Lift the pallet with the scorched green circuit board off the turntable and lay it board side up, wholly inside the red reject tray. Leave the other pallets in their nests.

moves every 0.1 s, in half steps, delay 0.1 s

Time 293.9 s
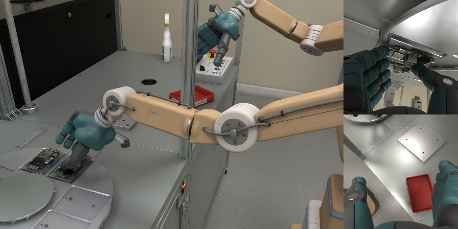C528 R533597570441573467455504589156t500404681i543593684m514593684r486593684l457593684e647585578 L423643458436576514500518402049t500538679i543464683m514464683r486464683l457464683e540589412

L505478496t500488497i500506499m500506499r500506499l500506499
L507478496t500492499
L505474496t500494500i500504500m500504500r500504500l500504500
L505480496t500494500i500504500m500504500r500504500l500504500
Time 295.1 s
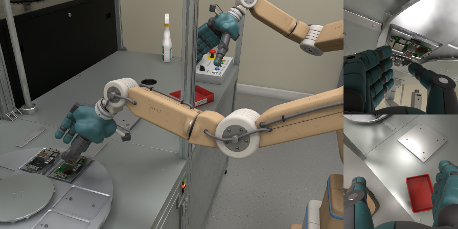C528 R533597570441573467455504589156t500404681i543593684m514593684r486593684l457593684e647585579 L425635457436575514499517402035t500531680i543471684m514471684r486471684l457471684e541592410

R501496497 L509480489
hold
hold
hold
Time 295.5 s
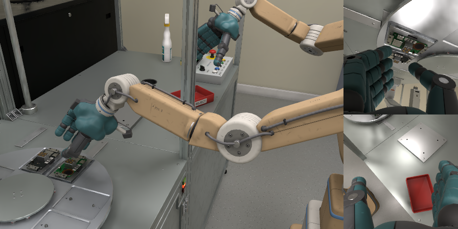C528 R533597570440573467455504589156t500404681i543593684m514593684r486593684l457593684e647585579 L426632455436576514499517402035t500532680i543471684m514471684r486471684l457471684e542593408

hold
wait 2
L506496498
hold
hold
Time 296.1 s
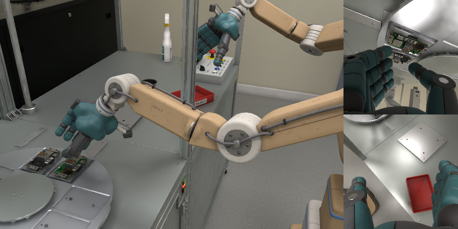C528 R533597570440573467455504589156t500404681i543593684m514593684r486593684l457593684e647585579 L426632455436576514499517402035t500532680i543471684m514471684r486471684l457471684e542593408

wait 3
L503494497
Re482512497 Le490492509
R503494497e481514500 Le490498507
Re481514500 Le490500507
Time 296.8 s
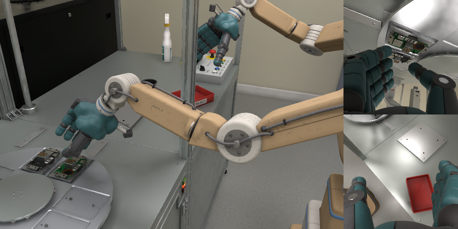C528 R533597570440573467455504589156t500404681i543593684m514593684r486593684l457593684e647585579 L426632455436575514499517402035t500532680i543471684m514471684r486471684l457471684e542594408

Re481514500 Le490500507
Re479516500 Le490502507
Re479518500 Le488506508
Re477520501 L501494497e488508508
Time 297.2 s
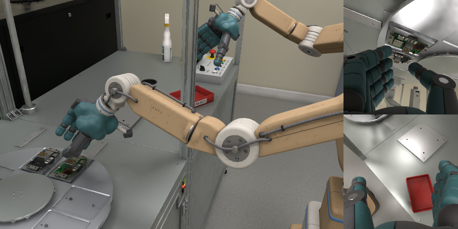C528 R533597570441573467455504589156t500404681i543593684m514593684r486593684l457593684e646586580 L426632455436576514499517402035t500532680i543471684m514471684r486471684l457471684e541597408

Re477520501 Le487510506
Re476520503 Le487510506
R501494497e476522503 Le485512507
Re476524503 Le485516507
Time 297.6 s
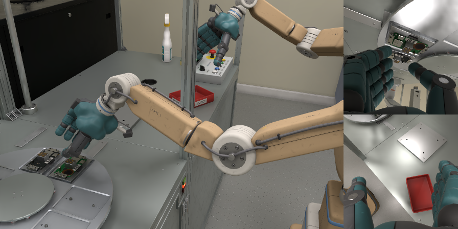C528 R533597570441573467455504589156t500404681i543593684m514593684r486593684l457593684e645589581 L426632456436575514499517402035t500532680i543471684m514471684r486471684l457471684e539602407

Re474524504 Le485516507
Re474524504 L503494497e483516507
Re473524502 Le483516507
Re473524502 Le483516507
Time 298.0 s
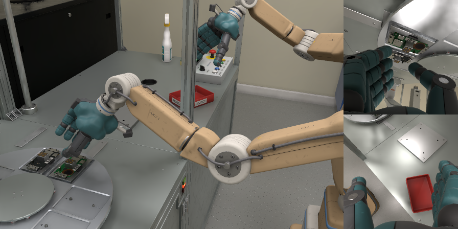C528 R533597570441573467455504589156t500404681i543593684m514593684r486593684l457593684e643592583 L426632456436576514499517402035t500532680i543471684m514471684r486471684l457471684e537608407

R503494497e473526502 Le483514507
Re472526503 Le484516509
Re471528501 Le484516509
Re469528502 Le484516509
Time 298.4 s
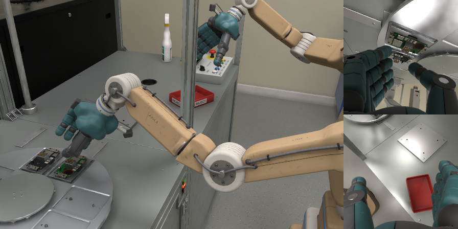C528 R533597570441573467455504589156t500404681i543593684m514593684r486593684l457593684e641595585 L426632455436575514499517402035t500532680i543471684m514471684r486471684l457471684e534614407

Re469528502 Le483516507
Re469528502 Le482516508
Re466530500 L503496497e482516510
R501496497e466530500 Le482516510
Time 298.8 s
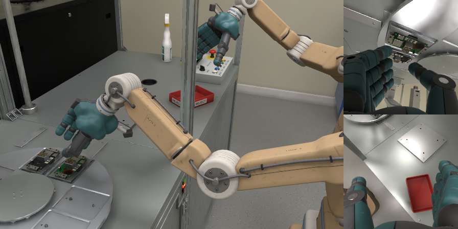C528 R533597570441573467455504589156t500404681i543593684m514593684r486593684l457593684e638599586 L426632455436576514499517402035t500532680i543471684m514471684r486471684l457471684e531620408

Re466530500 Le482516510
Re466530500 Le482516510
Re464530499 Le482516510
Re464530499 Le482514510
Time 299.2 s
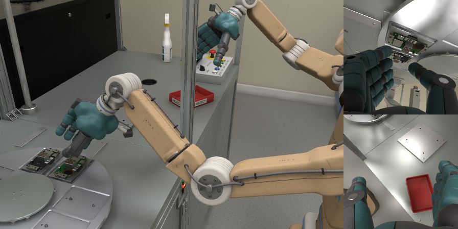C528 R533597570440573467455504589156t500404681i543593684m514593684r486593684l457593684e635603587 L426632455436576514499517402035t500532680i543471684m514471684r486471684l457471684e528625408

Re464530499 Le482516510
Re461530498 Le482516510
Re460530498 Le482516510
Re460530498 L503498497e482516510
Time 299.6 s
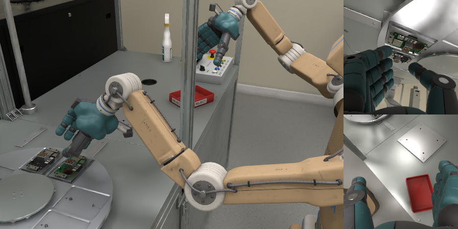C528 R533597570440573467455504589156t500404681i543593684m514593684r486593684l457593684e630607587 L426632455436575514499517402035t500532680i543471684m514471684r486471684l457471684e524630409

R503498497e461530498 Le484514509
Re463526497 Le487510511
Re465524496 L501498497e488506510
R501498497e467522496 Le490506509
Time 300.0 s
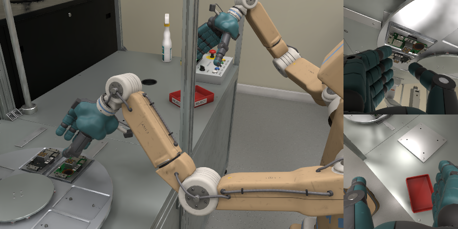C528 R533597570441573467455504589156t500404681i543593684m514593684r486593684l457593684e626612588 L426632455436576514499517402035t500532680i543471684m514471684r486471684l457471684e520634409

Re469520495 Le492506509
Re469518495 Le492504509
Re472518496 L501500497e494504508
Le496504508
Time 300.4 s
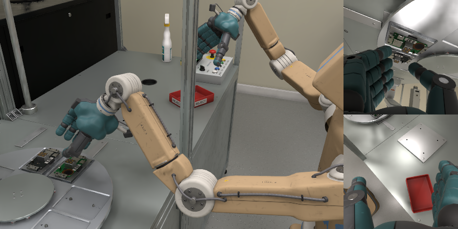C528 R533597570440573467455504589156t500404681i543593684m514593684r486593684l457593684e623614588 L426632455436576514499517402035t500532680i543471684m514471684r486471684l457471684e518636410

R501498497
Re478512497 Le498500507
hold
hold
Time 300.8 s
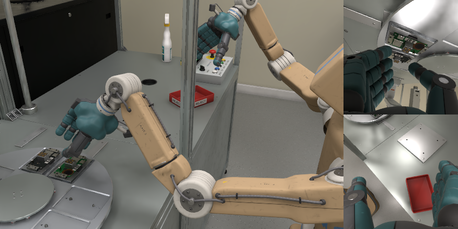C528 R533597570440573467455504589156t500404681i543593684m514593684r486593684l457593684e621615587 L426632455436575514499517402035t500532680i543471684m514471684r486471684l457471684e517637410

hold
L503498497
hold
hold
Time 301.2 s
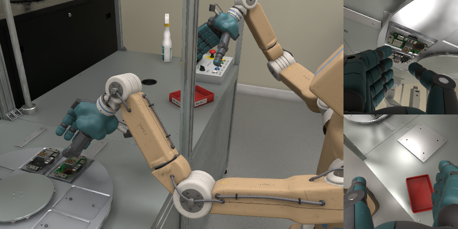C528 R533597570440573467455504589156t500404681i543593684m514593684r486593684l457593684e621615587 L426632455436575514499517402035t500532680i543471684m514471684r486471684l457471684e517637410

L501498496501506496500t500499500
L502500493499514492500t500496499i500502500m500502500r500502500l500502500
L503498489498518488500t500498500
L503498489500522485500t500496499
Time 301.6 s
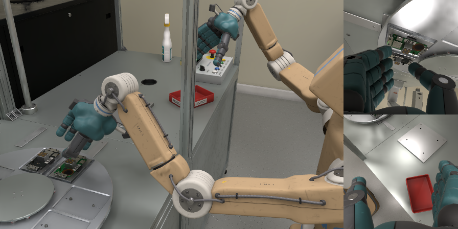C528 R533597570440573467455504589156t500404681i543593684m514593684r486593684l457593684e621615587 L426633455440578517493517402034t500531680i543471684m514471684r486471684l457471684e517636409

L501500491499524484500t500492498i500504499m500504499r500504499l500504499
L501500489499526484500t500499500i500501500m500501500r500501500l500501500
L501500489499528484500t500496499i500502499m500502499r500502499l500502499
L502498487499526484500t500503501i500500501m500500501r500500501l500500501
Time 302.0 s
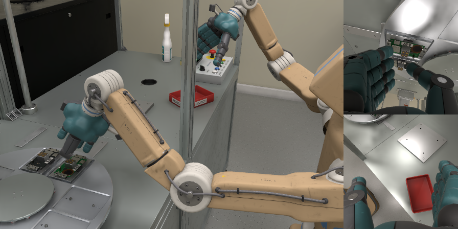C528 R533597570440573467455504589156t500404681i543593684m514593684r486593684l457593684e621615588 L426633454452584525480517404027t500526679i543474683m514474683r486474683l457474683e515628406

L503500491499524484500
L503500491499522484500
L504500492498520488500
L508498493499516492500
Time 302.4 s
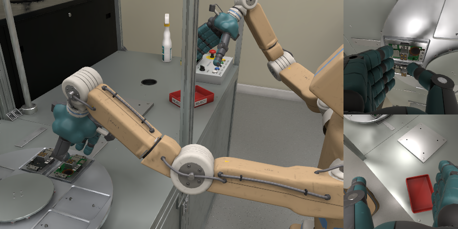C528 R533597570440573467455504589156t500404681i543593684m514593684r486593684l457593684e621615588 L426634452471590532463520409029t500528680i543474684m514474684r486474684l457474684e515614406

L510500493501508496500i500500499m500500499r500500499l500500499
L508498493
hold
hold
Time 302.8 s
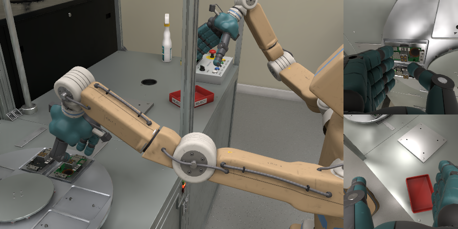C528 R533597570440573467455504589156t500404681i543593684m514593684r486593684l457593684e621615588 L426634452476591534458522412029t500529680i543474683m514474683r486474683l457474683e516607407

L506504498500498500500t500498500i500502500m500502500r500502500l500502500
L502508499499496498500t500496500i500504500m500504500r500504500l500504500
L502512499499494498500
L504512499498494501500t500496500i500504500m500504500r500504500l500504500
L503514497498494501500t500496500i500504500m500504500r500504500l500504500
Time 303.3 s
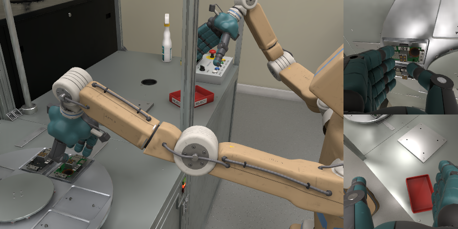C528 R533597570440573467455504589156t500404681i543593684m514593684r486593684l457593684e621615588 L425635452476591533461522411024t500527680i543477683m514477683r486477683l457477683e517603409

L504510499500496500500t500496500i500504500m500504500r500504500l500504500
L508510498t500495499i500501500m500501500r500501500l500501500
L510512497t500499500i500501500m500501500r500501500l500501500
L511512494t500496499i500501500m500501500r500501500l500501500
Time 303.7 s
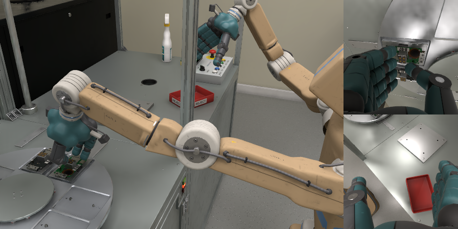C528 R533597570440573467455504589156t500404681i543593684m514593684r486593684l457593684e621615587 L423638453475592531463521409016t500523680i543481683m514481683r486481683l457481683e518600411

L513508494t500491497i500504499m500504499r500504499l500504499
L513506494t500499500i500499500m500499500r500499500l500499500
L513504494t500495499i500502500m500502500r500502500l500502500
Lt500503502i500499501m500499501r500499501l500499501
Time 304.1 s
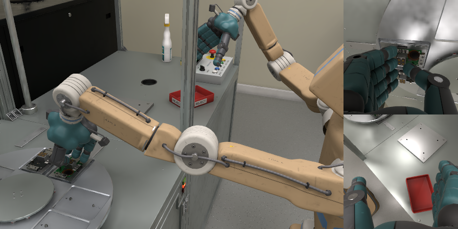C528 R533597570441573467455504589156t500404681i543593684m514593684r486593684l457593684e621615588 L423640453475592531463521409010t500518679i543483683m514483683r486483683l457483683e517604410

L513500496
hold
hold
hold
hold
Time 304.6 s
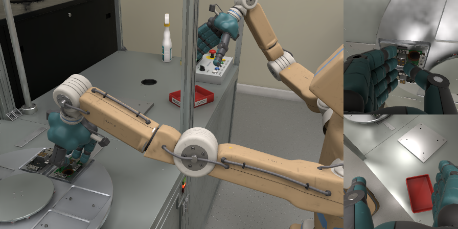C528 R533597570440573467455504589156t500404681i543593684m514593684r486593684l457593684e621615588 L423641453475592531463521409013t500520680i543482684m514482684r486482684l457482684e517605410

Lt500495500i500505500m500505500r500505500l500505500
hold
Li500505500m500505500r500505500l500505500
Lt500495500i500505500m500505500r500505500l500505500
Lt500495500i500505500m500505500r500505500l500505500
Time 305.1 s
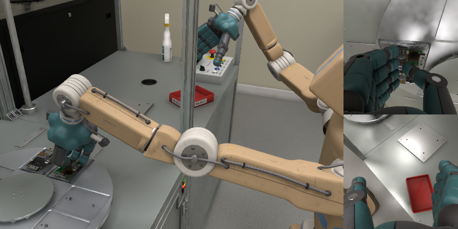C528 R533597570440573467455504589156t500404681i543593684m514593684r486593684l457593684e621615588 L423641453475592531463521409005t500517680i543486684m514486684r486486684l457486684e517605410

Lt500495500i500505500m500505500r500505500l500505500
Lt500498500i500501500m500501500r500501500l500501500
Lt500496498i500502499m500502499r500502499l500502499
Lt500495498i500502499m500502499r500502499l500502499
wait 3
L513502494
